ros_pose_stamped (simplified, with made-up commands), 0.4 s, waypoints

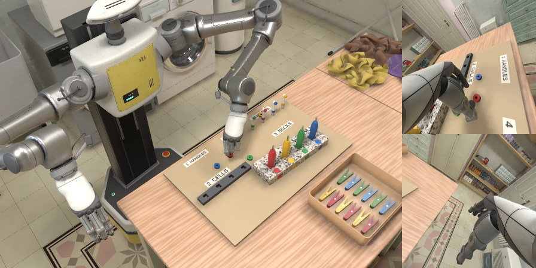R 554 -454 249, 0 0 -100, 98 -17 0, 104, tips 9 -10 133, 25 112 135, 7 113 135, -11 113 131. L 545 76 53, 2 -4 -100, -50 87 -4, 22, tips 15 -23 122, 17 -75 123, 6 -47 80, -11 -43 71. Base. Camera 1128 -572 1076, -51 45 -73, 70 71 -6
right_pose: {position: {x: 0.5536, y: -0.4536, z: 0.2489}, orientation: {x: -0.766, y: -0.643, z: 0.000, w: 0.002}}
right_gripper: {position: 0.1037}
right_thumb: {thumb_x: 0.0088, thumb_y: -0.0100, thumb_z: 0.1331}
right_index: {index_x: 0.0249, index_y: 0.1123, index_z: 0.1349}
right_middle: {middle_x: 0.0065, middle_y: 0.1127, middle_z: 0.1353}
right_ring: {ring_x: -0.0114, ring_y: 0.1131, ring_z: 0.1313}
left_pose: {position: {x: 0.5447, y: 0.0760, z: 0.0534}, orientation: {x: -0.256, y: 0.966, z: -0.020, w: 0.006}}
left_gripper: {position: 0.0218}
left_thumb: {thumb_x: 0.0151, thumb_y: -0.0229, thumb_z: 0.1220}
left_index: {index_x: 0.0174, index_y: -0.0749, index_z: 0.1232}
left_middle: {middle_x: 0.0063, middle_y: -0.0468, middle_z: 0.0802}
left_ring: {ring_x: -0.0106, ring_y: -0.0433, ring_z: 0.0711}
base: {forward: 0.0000, left: 0.0000, turn_left: 0.000}

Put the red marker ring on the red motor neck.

right_pose: {position: {x: 0.5532, y: -0.4536, z: 0.2491}, orientation: {x: -0.763, y: -0.646, z: -0.001, w: 0.002}}
left_pose: {position: {x: 0.5440, y: 0.0741, z: 0.0493}, orientation: {x: -0.258, y: 0.966, z: -0.022, w: 0.004}}
left_gripper: {position: 0.0152}
left_thumb: {thumb_x: 0.0157, thumb_y: -0.0278, thumb_z: 0.1223}
left_index: {index_x: 0.0173, index_y: -0.0732, index_z: 0.1232}
left_middle: {middle_x: 0.0062, middle_y: -0.0466, middle_z: 0.0797}
left_ring: {ring_x: -0.0106, ring_y: -0.0433, ring_z: 0.0721}
base: {forward: 0.0000, left: -0.0003, turn_left: 0.000}
